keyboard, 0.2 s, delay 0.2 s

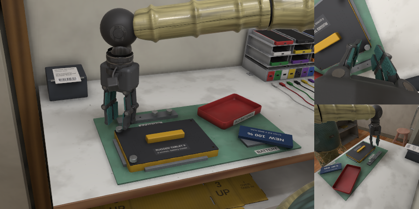R -74 444 751, 0 100 0, -91 0 41, 38. Camera 513, 2 47 88, 100 -5 0

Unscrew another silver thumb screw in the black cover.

-
